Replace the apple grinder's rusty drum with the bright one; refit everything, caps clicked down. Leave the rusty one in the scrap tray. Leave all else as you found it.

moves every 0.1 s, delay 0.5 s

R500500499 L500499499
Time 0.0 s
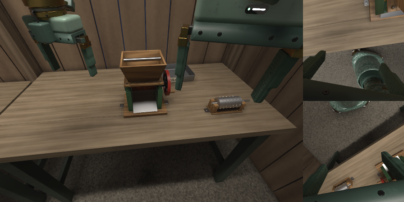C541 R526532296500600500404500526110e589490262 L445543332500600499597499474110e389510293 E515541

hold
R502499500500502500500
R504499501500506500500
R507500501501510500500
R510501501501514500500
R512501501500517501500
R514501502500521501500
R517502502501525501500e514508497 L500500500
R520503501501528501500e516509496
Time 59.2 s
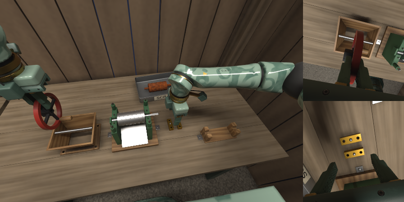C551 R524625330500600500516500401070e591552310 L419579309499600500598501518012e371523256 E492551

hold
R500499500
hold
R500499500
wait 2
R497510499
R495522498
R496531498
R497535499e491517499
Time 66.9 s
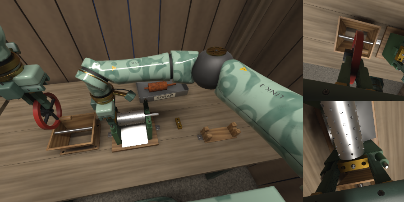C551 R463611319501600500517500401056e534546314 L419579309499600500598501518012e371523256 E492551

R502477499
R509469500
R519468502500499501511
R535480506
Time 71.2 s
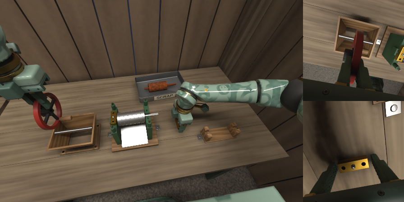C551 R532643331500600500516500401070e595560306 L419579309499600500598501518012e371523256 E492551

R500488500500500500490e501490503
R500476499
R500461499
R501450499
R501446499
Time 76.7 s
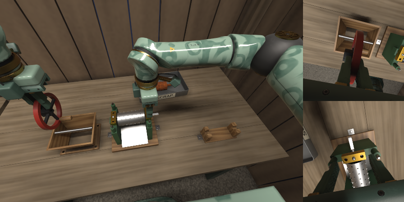C551 R498597325501600500517500401062e569537318 L419579309499600500598501518012e371523257 E492551

R555500502 L554499509502500500500
R555501502 L554499509e536495534
R555501502 L554499509502500499500
R555500502500499500500 L554499509502500499500
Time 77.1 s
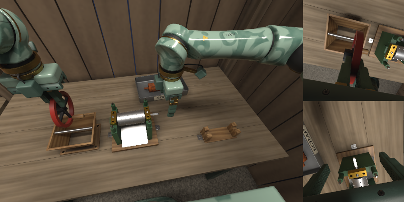C551 R519595327500600500517500401110e590535313 L434579312499600501598501518012e378520268 E492551

R553499502 L554499509502500500500
R542500501 L553499509502500500500
R530500501 L553499509502500499500
R515499501 L553499510503500499500e549501516
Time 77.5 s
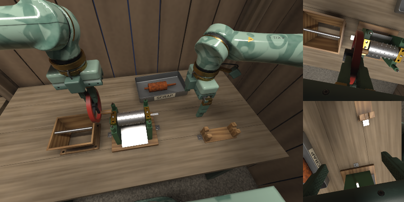C551 R543595328500600500517500401110e610535300 L458579317498600503598501518012e395517283 E492551

R504499500e501496499 L553499510e551505512
L553501510502500500500
L551505509502500500500
L542519507502500500500
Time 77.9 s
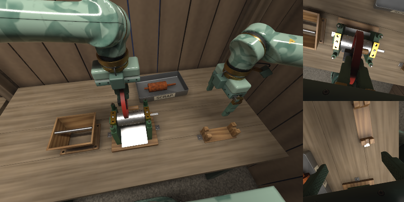C551 R562595329500600500518500402110e622535288 L481579322498600506598501518012e416515294 E492551

L531535506
L516546504
L504549501501500499500
L498541499
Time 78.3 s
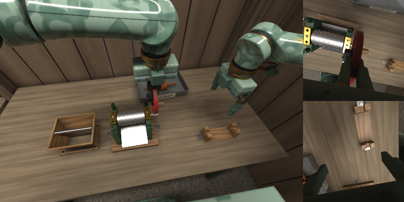C551 R564595329500600500518500402110e622533287 L505580326497600508598501518012e439517298 E492551

L497528499
L497515500
hold
hold
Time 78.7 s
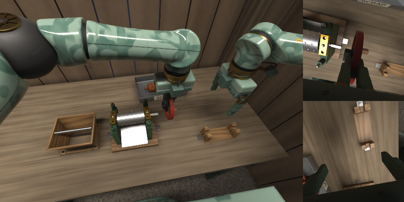C551 R564595329500600500518500402110e622533287 L514599328497600509598501518012e449529300 E492551

hold
L497499499501501500500
L494499499502501500500
L493499499
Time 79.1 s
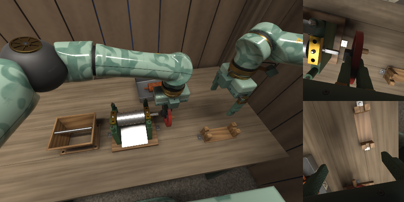C551 R564595329500600500518500402110e622533287 L513607328497599510598501518012e448535300 E492551

L493499498
L493499498
L494498499
hold
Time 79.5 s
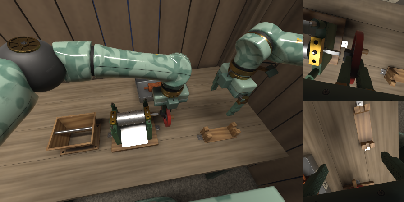C551 R564595329500600500518500402110e622533287 L511607328498599511598500518012e447534300 E492551

L499499499
hold
hold
L494499499
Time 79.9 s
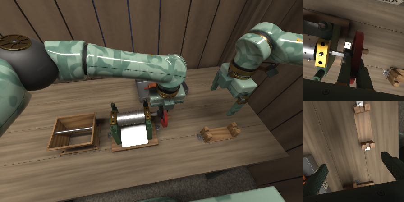C551 R564595329500600500518500402110e622533287 L509607327498599511598500518012e444534300 E492551

L487499498
L485499497
L486499497
L492499498
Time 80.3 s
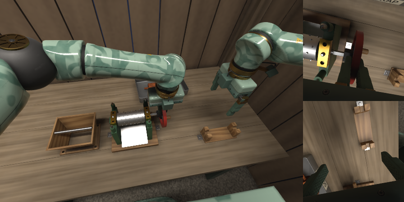C551 R564595329500600500518500402110e622533287 L508607327497599511598501518012e444533300 E492551

hold
hold
L500499499500500500513
hold
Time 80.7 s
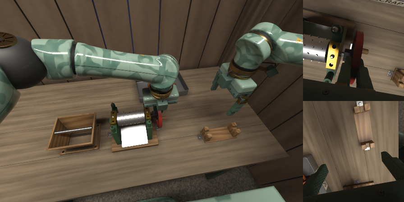C551 R564595329500600500518500402110e622533287 L503607326498599511598500517012e438533300 E492551

hold
L500500500
L500499500
L500490498
L500478497500501500500
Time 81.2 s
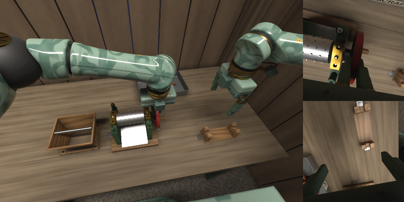C551 R564595329500600500518500402110e622533287 L502607326498599511598500518025e437533300 E492551

L498468497500504501500
L495463496499508501519
L485472496499512501500
L474485496499516501500
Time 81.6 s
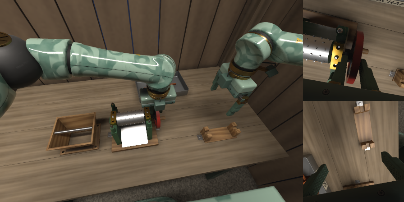C551 R564595329500600500518500402110e622533287 L502606326498599511598500518025e437531300 E492551

L465494496499518501500
L460499495498519501500
L459501494498519501500e458512490
L459501494499518501500
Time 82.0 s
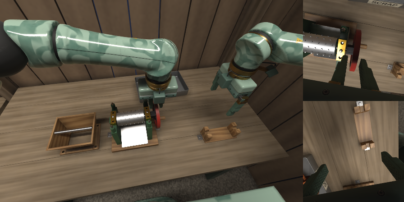C551 R564595329500600500518500402110e622533287 L500592325498599511600501509043e432523299 E492551

L458502495499518502500
L459502495498518502500
L459502495498518501500
L460502495499518501500
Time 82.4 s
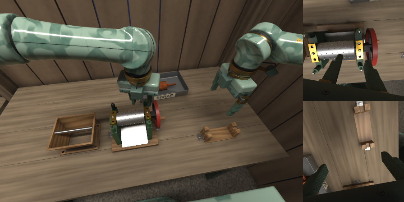C551 R564595329500600500518500402110e622533287 L485590322500600509598502481044e415526295 E492551

L460504494499518502500
L460507494499518502500
L462510494499518501500
L462512494499518501500
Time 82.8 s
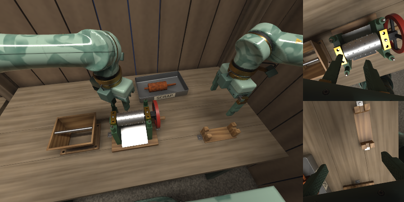C551 R564595329500600500518500402110e622533287 L466591320501600507589502454044e398530288 E492551

L462515494498518502500
L463517494498518502500
L464518494499519501500
L463518494499519501500
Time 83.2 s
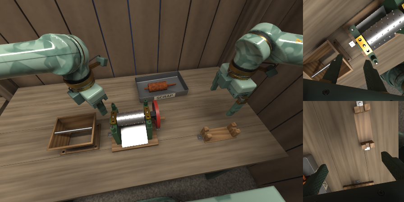C551 R564595329500600500518500402110e622533288 L449594317502600505572503431044e384535277 E492551

L463518494499518502500
L465518494499518502500
L471515495499515501500
L479510496500510500500
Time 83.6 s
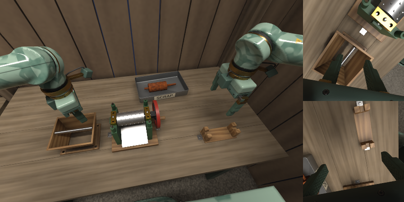C551 R564595329500600500518500402110e622533287 L432601314501600502550501413044e375541266 E492551

L489505498500506500500
L497501499500502501500
hold
hold
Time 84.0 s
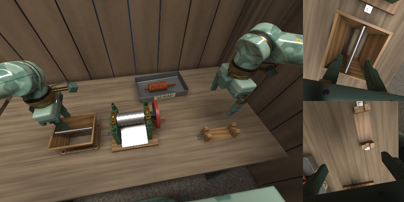C551 R564595329500600500518500402110e622533288 L416609312500600500524500403044e370545256 E492551

L509508501
L518518502
L519528502499499500500
L514533501
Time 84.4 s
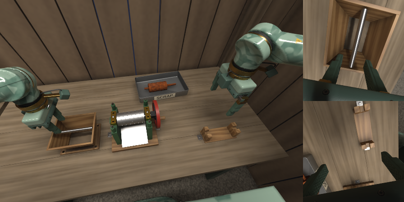C551 R564595329500600500518500402110e622533288 L412611311500600500517500401044e369546254 E492551

L508532500
L502525499
L500514499
hold
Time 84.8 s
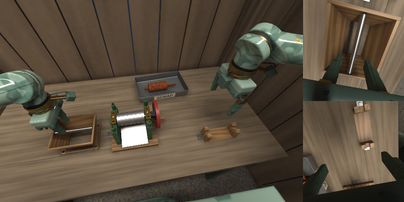C551 R564595329500600500518500402110e622533288 L417616312500600500517500401044e372550259 E492551

hold
L500499500501500500460
L500499500501500500460
L500499499500500500460
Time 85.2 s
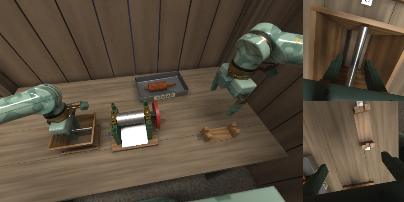C551 R564595329500600500518500402110e622533288 L420629312499600499518499402044e375555260 E492551

hold
L500498500
L500491500
L500480500
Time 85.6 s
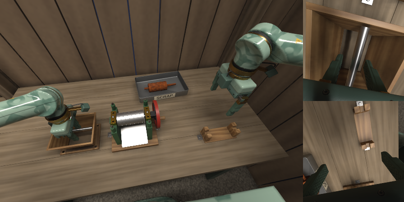C551 R564595329500600500518500402110e622533288 L420629312500600500518500402026e374555260 E492551

L500467500
L499457499
L500451499
L500448500
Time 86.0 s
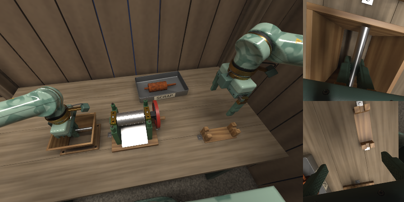C551 R564595329500600500518500402110e622533287 L420628312500600499518499402013e374555260 E492551

L500447500
L502448500
L509450501
L518453502
